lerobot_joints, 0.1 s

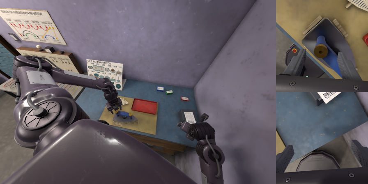R joints -5 11 -24 119 -14 -92 40, 433 -100 237, 34 0 -94, 0 -100 0, 110. L joints 89 86 -130 113 -51 -15 0, 299 397 156, 0 0 -100, 92 -38 0, 60. Torso joints 929. Head 36 51. Camera 115 48 834, 51 37 -78, 59 -81 0
{"right_j1.pos": -5.0, "right_j2.pos": 11.1, "right_j3.pos": -23.6, "right_j4.pos": 119.3, "right_j5.pos": -14.3, "right_j6.pos": -92.2, "right_j7.pos": 40.2, "right_grip.pos": 100, "left_j1.pos": 88.7, "left_j2.pos": 85.5, "left_j3.pos": -129.9, "left_j4.pos": 113.3, "left_j5.pos": -51.2, "left_j6.pos": -15.3, "left_j7.pos": 0.1, "left_grip.pos": 54, "t1.pos": 928.9, "pan.pos": 36.0, "tilt.pos": 51.0}

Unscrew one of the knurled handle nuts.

{"right_j1.pos": -5.2, "right_j2.pos": 11.0, "right_j3.pos": -23.3, "right_j4.pos": 119.4, "right_j5.pos": -14.4, "right_j6.pos": -92.2, "right_j7.pos": 40.0, "right_grip.pos": 100, "left_j1.pos": 86.5, "left_j2.pos": 83.7, "left_j3.pos": -130.8, "left_j4.pos": 111.3, "left_j5.pos": -47.7, "left_j6.pos": -15.3, "left_j7.pos": -0.5, "left_grip.pos": 54, "t1.pos": 929.0, "pan.pos": 35.9, "tilt.pos": 51.1}
